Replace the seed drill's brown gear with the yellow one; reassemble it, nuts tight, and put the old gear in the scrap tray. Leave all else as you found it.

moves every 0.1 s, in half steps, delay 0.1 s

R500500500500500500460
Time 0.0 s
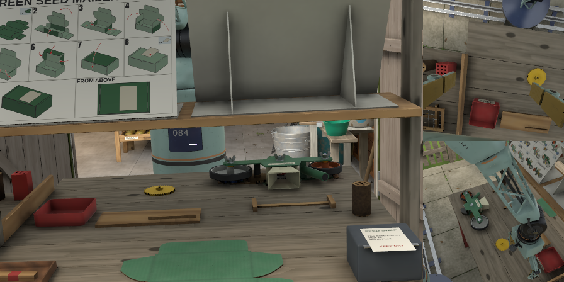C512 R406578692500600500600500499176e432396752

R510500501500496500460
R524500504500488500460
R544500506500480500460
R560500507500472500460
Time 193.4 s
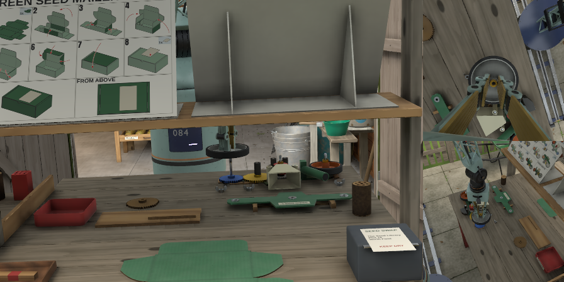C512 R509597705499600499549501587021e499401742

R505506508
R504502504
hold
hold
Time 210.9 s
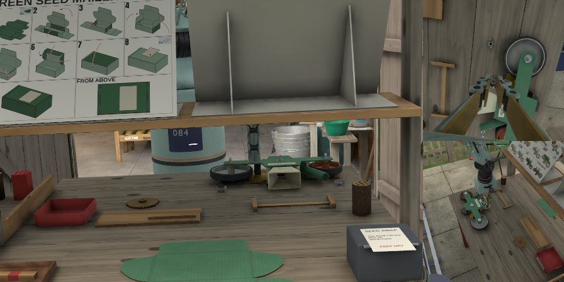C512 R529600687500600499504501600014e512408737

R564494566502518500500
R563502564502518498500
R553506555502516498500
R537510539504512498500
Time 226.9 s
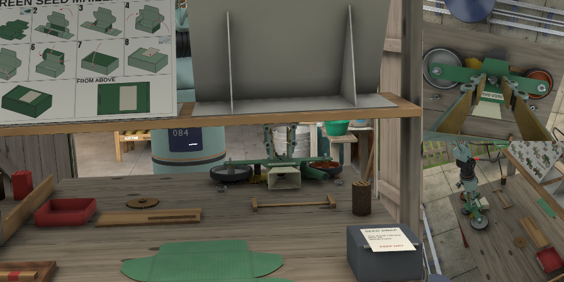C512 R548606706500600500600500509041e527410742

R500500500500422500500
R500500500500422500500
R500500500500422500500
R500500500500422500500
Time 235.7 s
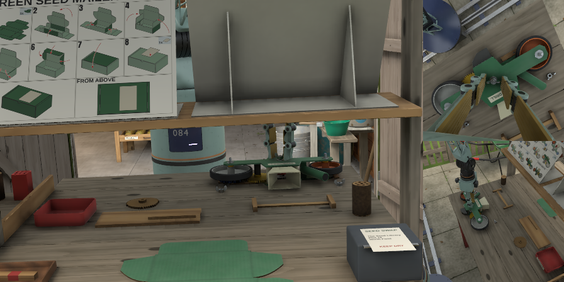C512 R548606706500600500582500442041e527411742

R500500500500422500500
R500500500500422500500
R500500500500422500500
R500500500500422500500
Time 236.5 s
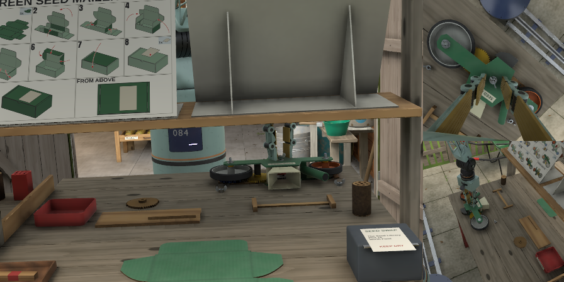C512 R548606706500600500583500556041e527411742

R500500500500422500500
R500500500498422500500
R500500500498422500500
R500500500500422500500
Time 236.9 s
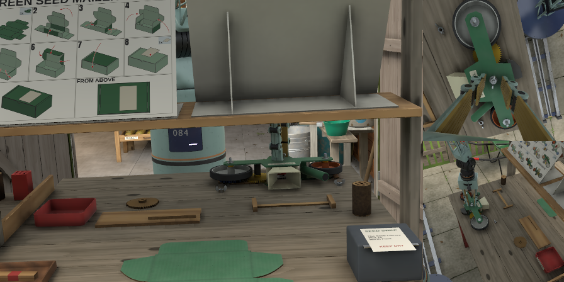C512 R548606706500600500536500593041e527411742

R500500500500422500500
R500500500500422500500
R500498500500424500500
R500500500500424500500
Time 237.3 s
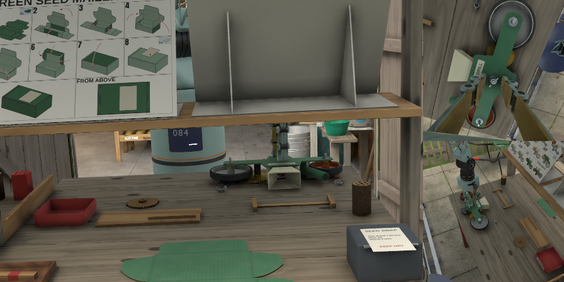C512 R548606706500600500476500597041e527411742

R500500500500422500500
R500500500500422500500
R500500500500424500500
R500500500500422500500
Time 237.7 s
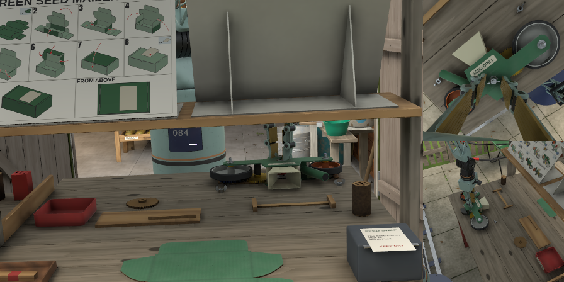C512 R548606706500600500425500567041e527411742

R500500500500422500500
R500500500500422500500
R500500500500422500500
R500500500500422500500
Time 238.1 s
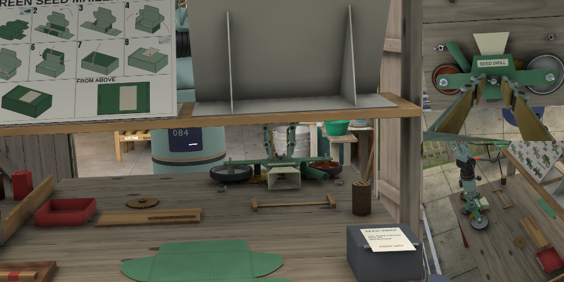C512 R548606706500600500401500512041e527411742

R500500500500432500500
R500500500500464500500
hold
R500500500500500500500
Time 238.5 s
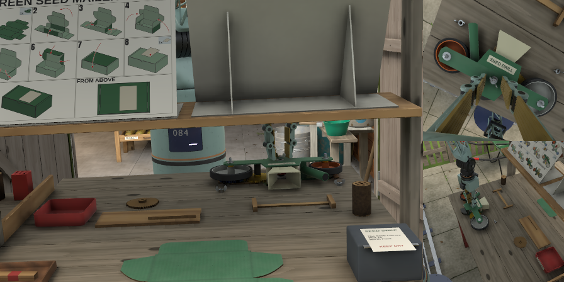C512 R548606706500600500406500466041e527411742

hold
R500500500500500500460
hold
hold
hold
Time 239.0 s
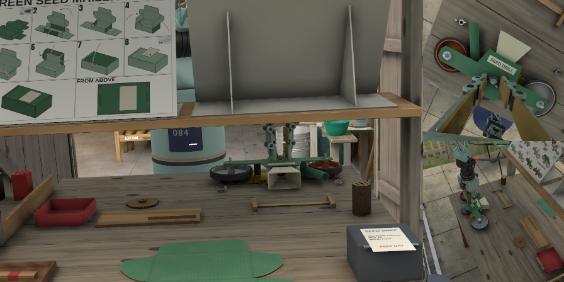C512 R548606706500600500406500466028e527411742

hold
hold
R500500500498512500500
R500500500498542500500
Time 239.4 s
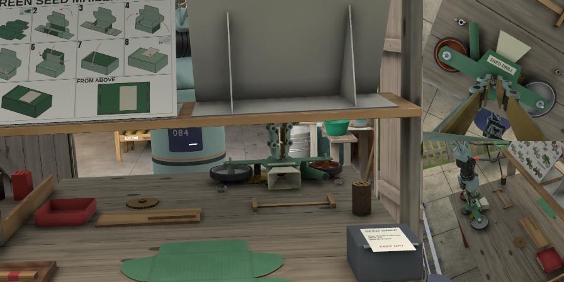C512 R547606706500600500406500466015e527411742

R502500500500568500500
R502500498502580500500
R500500500500580500500
R500500500498580500500
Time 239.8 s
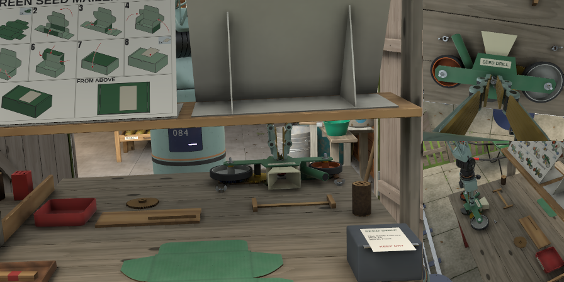C512 R548606706500600501401499511015e527411742

R500500500500582500500
R500500500500580498500
R500500500500580498500
R500500500500580502500
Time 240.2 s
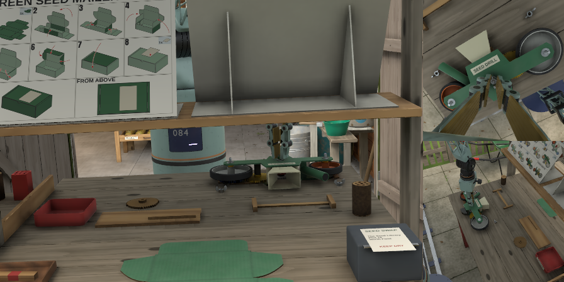C512 R547606706501600500431501572015e527411741

R500500500500582502500
R502500500500582498500
R502500500500580498500
R500500500500580500500
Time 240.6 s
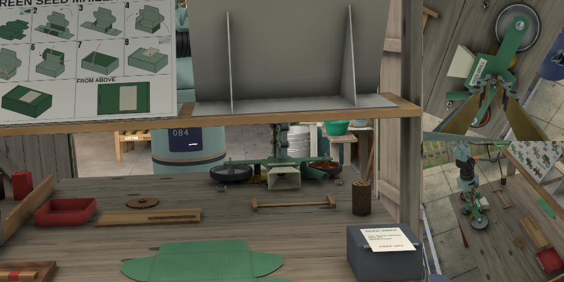C512 R548606706500600500479500598015e527411742

R500500500500580500500
R500500500500580498500
R500500500500580500500
R500500500500580502500
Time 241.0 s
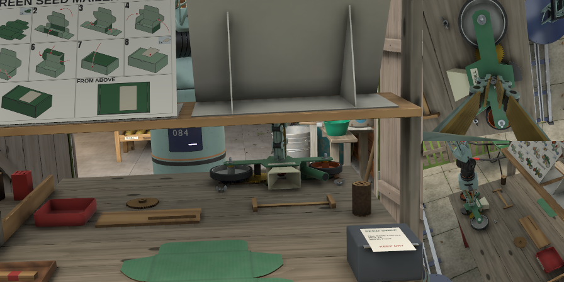C512 R548606706500600500547500588015e527411742

R500500500500580500500
R500500500500582498500
R500500500500580500500
R500500500500580500500
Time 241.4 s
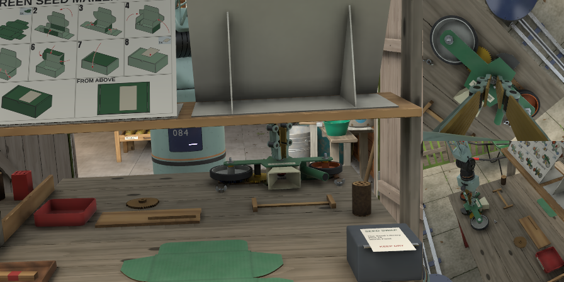C512 R547606706500600500586500550015e527411742

R502500500500580500500
R500500500500580500500
R500500500500580500500
R500500500500580498500
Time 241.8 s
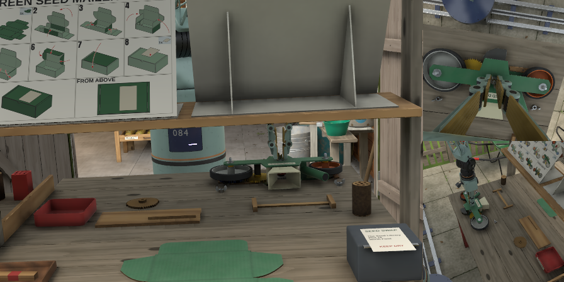C512 R548606706499600500600501491015e528411742

R500500500500580500500
R500500500498580502500
R502500500500580500500
R502500500502580496500
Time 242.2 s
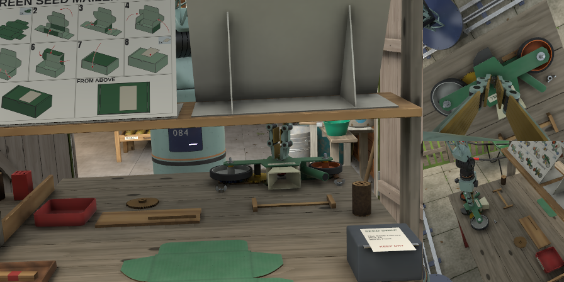C512 R547606706499600499570500429015e528411742

R500500500500580498500
R500500500498580502500
R500500500500580502500
R502500500500578498500
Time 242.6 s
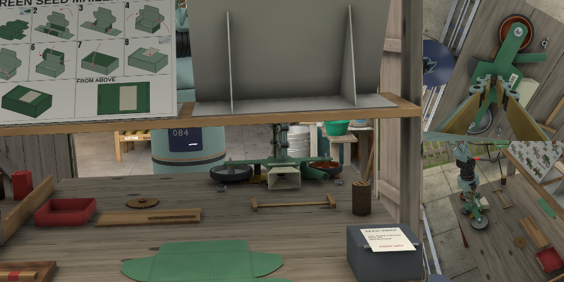C512 R548606706499600500522500402015e528411742

R500500500498580498500
R500500498498580500500
R500500498500580502500
R500500498500580500500
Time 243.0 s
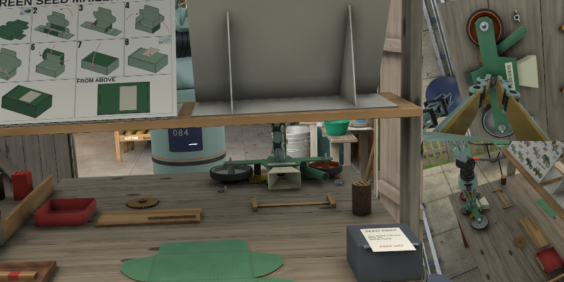C512 R548606706500600500454500411015e528411742

R502500500500570500500
R500500500500538500500
hold
hold
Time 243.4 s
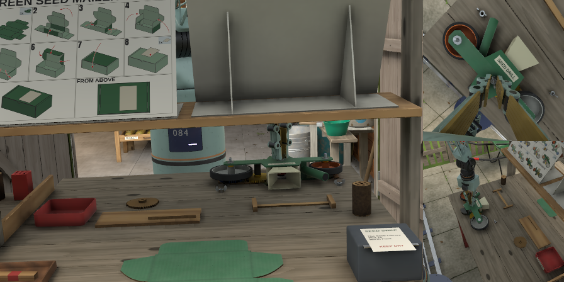C512 R548606706500600501423500436015e527411741

R500500498500494498526
R500500498500486500500
R500500498498474500500
R500500500500460500500
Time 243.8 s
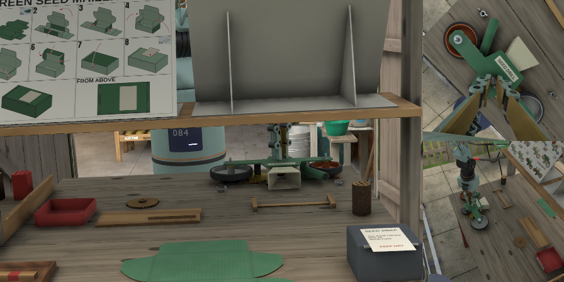C512 R548606706500600500426500433018e527411741

R500500502500442500500
R500500500500428500500
R500500500500424500500
R500500500500422500500
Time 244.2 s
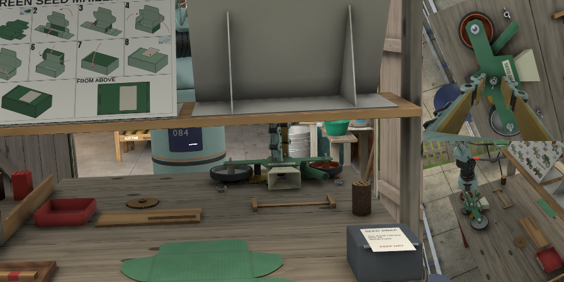C512 R548606706500600500460500408041e527411741

R500500500500422500500
R500500500500424500500
R500500500500422500500
R500500500500422500500
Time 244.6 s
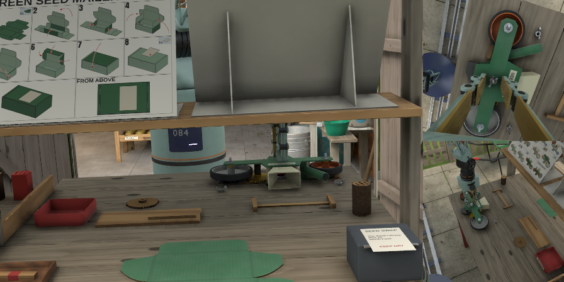C512 R548606706500600500526500403041e527411741

R500500500500422500500
R500500500500422500500
R500500500500424500500
R500500500500422500500
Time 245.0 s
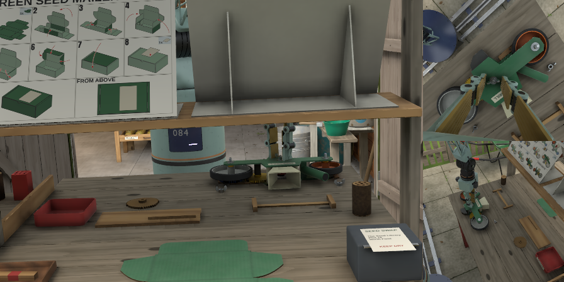C512 R548606706500600500576500435041e527411741

R500500500500422500500
R500500500500422500500
R500500500500422500500
R500500500500422500500
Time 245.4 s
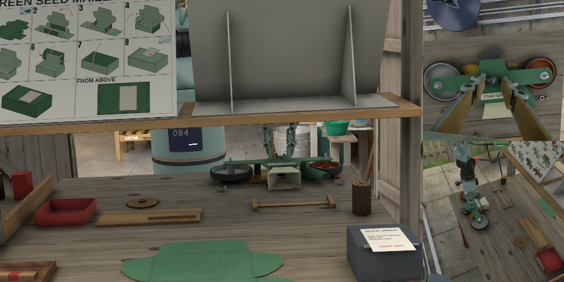C512 R548606706500600500599500483041e527411741

R500500500500424500500
R500500500500422500500
R500500500500422500500
R500500500500424500500
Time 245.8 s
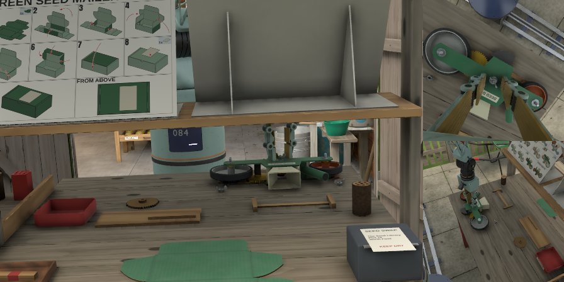C512 R548606706500600500587500549041e527411741

R500500500500422500500
R500500500500422500500
R500500500500424500500
R500500500500424500500
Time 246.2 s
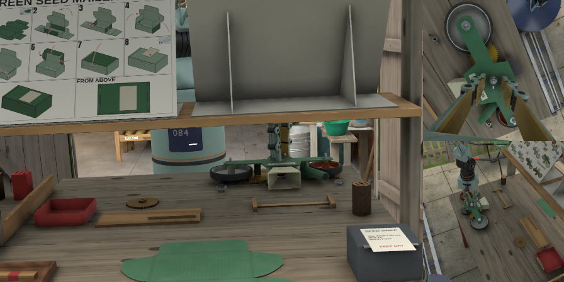C512 R548606706500600500551500586041e527411741

R500500500500422500500
R500500500500422500500
R500500500500422500500
R500500500500422500500
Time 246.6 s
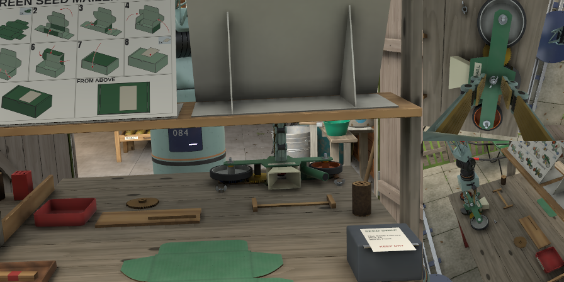C512 R548606706500600500493500600041e527411741

R500500500500424500500
R500500500500422500500
R500500500500422500500
R500500500500422500500
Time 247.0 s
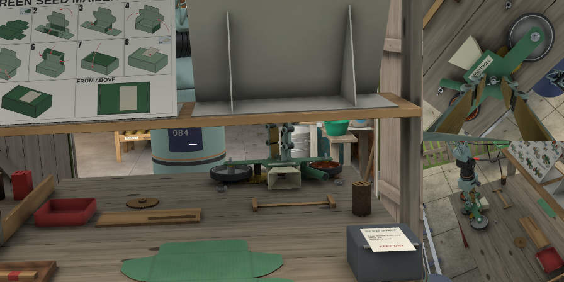C512 R548606706500600500432500573041e528411741

R500500500500422500500
R500500500500424500500
R500500500500424500500
R500500500500422500500
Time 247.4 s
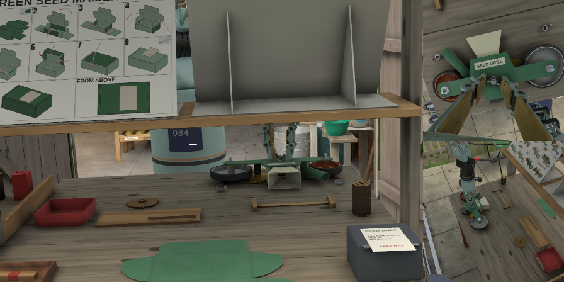C512 R548606706500600500404500529041e528411742

R500500500500422500500
R500500500500432500500
R500500500500462500500
hold
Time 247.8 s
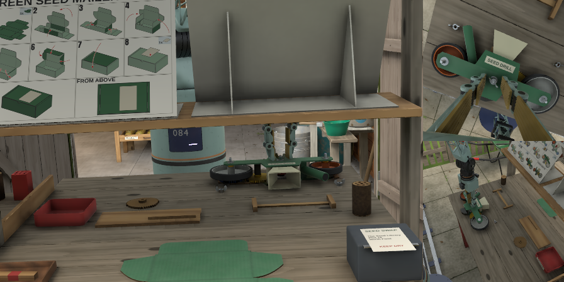C512 R548606706500600500405500469041e528411742

hold
R500500500500502500460
hold
hold
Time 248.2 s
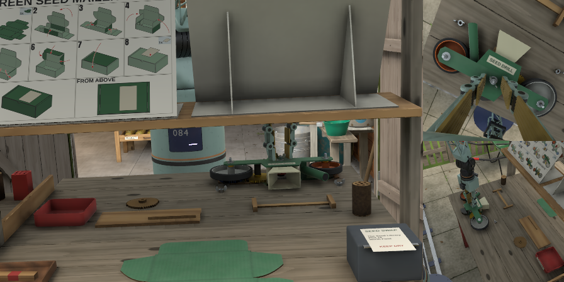C512 R548606706500600500405500468040e528411742

hold
hold
hold
hold
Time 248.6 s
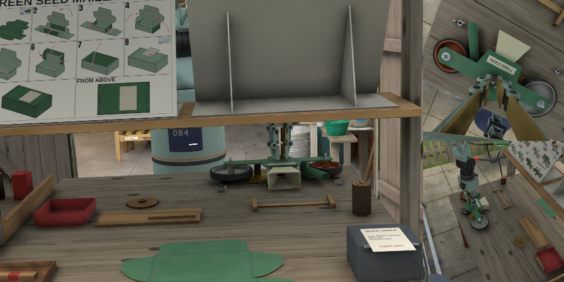C512 R548606706500600500405500468015e528411742

R500500500500524500500
R500500500500558500500
R500500500500576498500
R500500500500580498500
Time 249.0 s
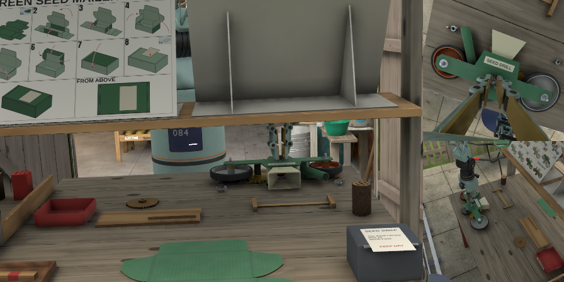C512 R548606706499600500401499489015e528411742

R500500500500580500500
R500500500500580502500
R500500500500580500500
R500500500500582498500
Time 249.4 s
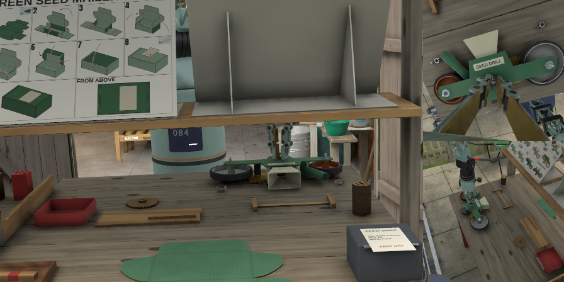C512 R548606706499600500412500548015e528411742

R500500500500580500500
R500500500500580502500
R500500500500582500500
R502500500500582498500
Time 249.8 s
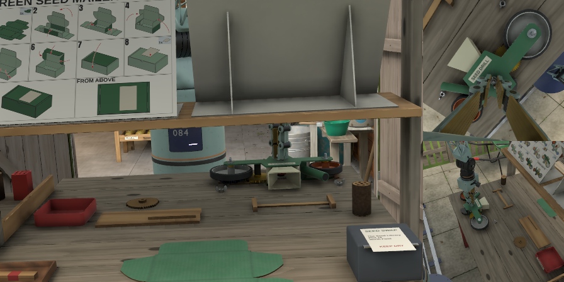C512 R548606706499600500457500590015e528411742

R500500500500580500500
R500500500500580502500
R500500500500576500500
R502500500500572498500
